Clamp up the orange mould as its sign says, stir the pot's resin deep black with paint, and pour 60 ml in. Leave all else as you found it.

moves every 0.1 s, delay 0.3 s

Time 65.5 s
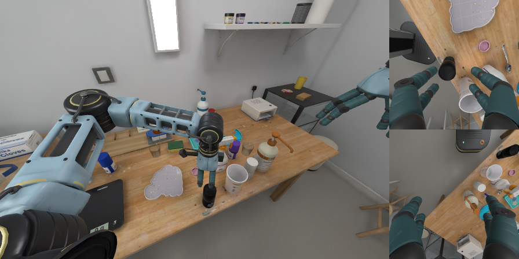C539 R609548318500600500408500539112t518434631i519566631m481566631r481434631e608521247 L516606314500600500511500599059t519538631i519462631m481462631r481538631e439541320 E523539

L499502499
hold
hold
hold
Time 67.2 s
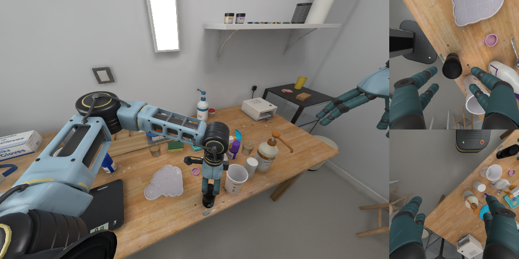C539 R609548318500600500408500539112t518434631i519566631m481566631r481434631e608521246 L519611311500600500513500599059t519538631i519462631m481462631r481538631e444543321 E523539

L500523497500500500500
L500521498
L499519499
L499515499e505504500
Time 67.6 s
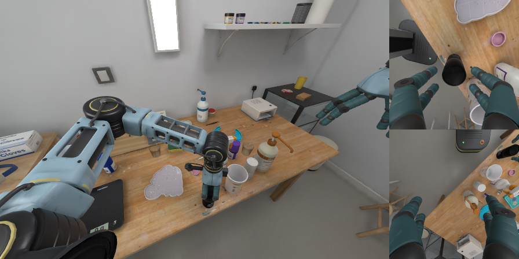C539 R609548318500600500408500539112t518434631i519566631m481566631r481434631e608521246 L519619310500600499514501599059t519538631i519462631m481462631r481538631e445547322 E523539

L499511499
hold
hold
hold
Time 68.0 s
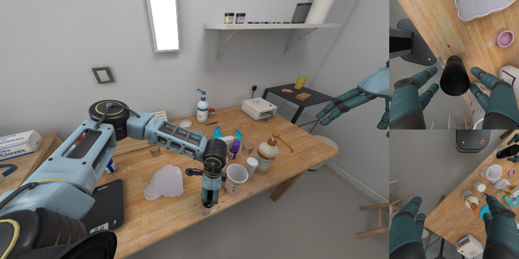C539 R609547318500600500408500539112t518434631i519566631m481566631r481434631e608521246 L519625310500600499514501599059t519538631i519462631m481462631r481538631e446549322 E523539

hold
Rt500513500i500488500m500488500r500512500 Lt500495500i500505500m500505500r500495500
hold
Rt500512500i500489500m500489500r500511500 Lt500495500i500505500m500505500r500495500
Rt500510500i500490499m500490499r500510499 Lt500495500i500505500m500505500r500495500
Rt500505500i500491499m500491499r500509499 Lt500495500i500505500m500505500r500495500
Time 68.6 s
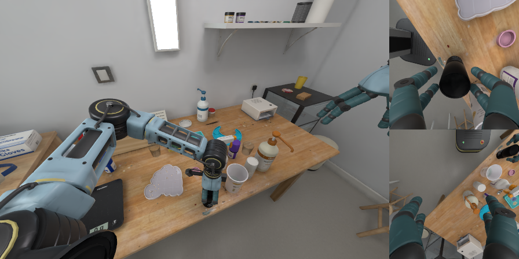C539 R609547318500600500408500539111t518437631i519564631m481564631r481436631e608521247 L519625310500600499514501599058t519537631i519463631m481463631r481537631e447549322 E523539

Rt500505500i500496500m500496500r500504500 Lt500495500i500505500m500505500r500495500
Rt500501500 Lt500495500i500505500m500505500r500495500
Rt500508500i500490500m500490500r500510500 Lt500495500i500505500m500505500r500495500
Rt500501500i500497500m500497500r500503500 Lt500495500i500505500m500505500r500495500
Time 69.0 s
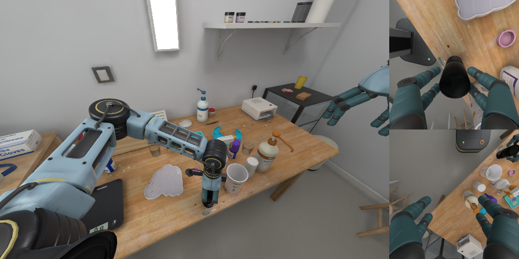C539 R609547318500600500408500539082t518452631i519549631m481549631r481451631e608521247 L519625310500600499514501599045t519530631i519469631m481469631r481531631e447549322 E523539

Rt500509500i500487500m500487500r500513500 Lt500501500i500502500m500500499r500499500
Rt500497500i500502500m500502500r500498500 Lt500491497i500515496m500515496r500485496
Lt500480493i500530488m500530488r500470488
Rt500495500 Lt500473489i500539480m500540481r500460480
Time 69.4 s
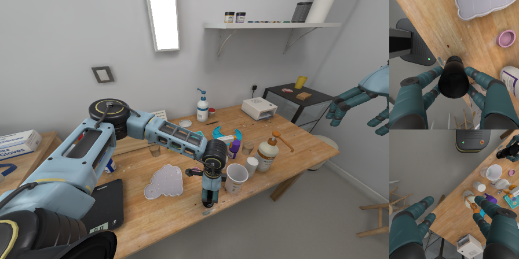C539 R609547318500600500408500539070t518457631i519543631m481543631r481457631e608521247 L519625310500600499514501599037t519526631i519473631m481472631r481527631e447549322 E523539

hold
R497502498502498501500 L499496499
R493506497506495503500 L499490500r500463481
R487514494512489506500 L500479500500501500500
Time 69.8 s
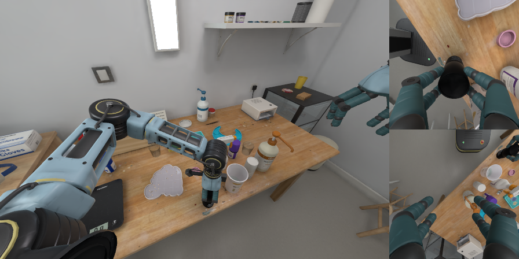C539 R609547318500600500408500539073t518455631i519544631m481544631r481456631e608521247 L519625310500600499514501599032t519524630i519476631m481475631r481525631e447549322 E523539

R479522491520483510500 L501466499500502500500
R473528488525478513500 L504457499500508500500
R470531487528476515500 L509456499500517500500
R469532487529475516500 L513458500500525500500
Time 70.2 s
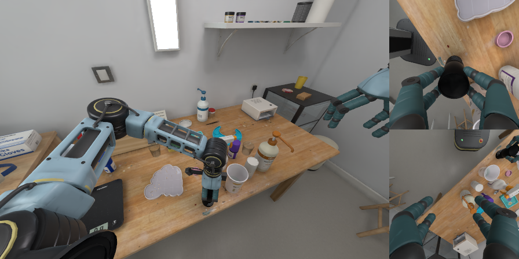C539 R607549317497600506406495534075t518454631i519545631m481545631r481455631e612522243 L519623310500600499514501599032t519523630i519476631m481475631r481525631e446547322 E523539

R469532488529475517500e523537450 L515461500501530500500
R469533489530475516500 L516463500501531500500
R469533489530474516500 L516463500501532500500
R468534489530474516500 L515464500500532500500
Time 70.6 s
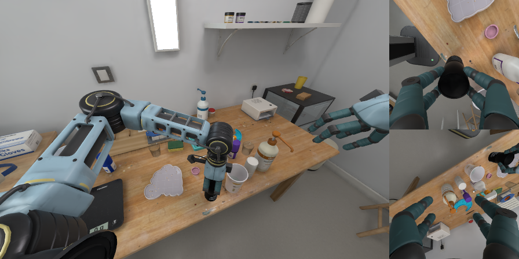C539 R597559315477592532403475503075t518454631i519545631m481545631r481455631e624534226 L522608310500600499530501595032t519523630i519476631m481475631r481525631e447542322 E523539

R469534490529474516500 L515463500500532500500
R469534490529475516500 L515463500500531500500
R470535491530475516500 L515464500500531500500
R470535491530475516500 L513468500500527500500
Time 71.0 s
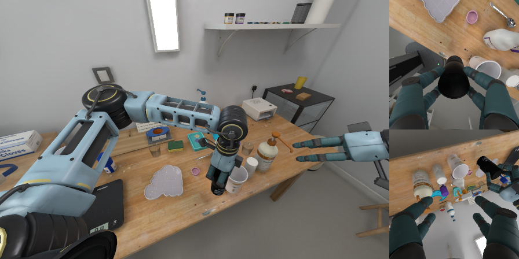C539 R586571312448570549415463463075t518454631i519545631m481545631r481455631e629547211 L527596310500600500564500577032t519523630i519476631m481475631r481525631e452538321 E523539

R470536492530475515500 L510475500500522499500
R469535493530476515500 L506484500500514499500
R468535494530476515500 L502491500
R466531495527478514500
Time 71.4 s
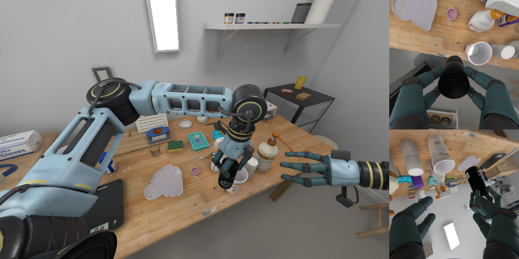C539 R575582308422540548439468427075t518454631i519545631m481545631r481455631e629556206 L533584311499600500587501549032t519523630i519476631m481475631r481525631e457534320 E523539

R465524497522482511500
R468516499515488508500
R474508501
R483503501503498501500
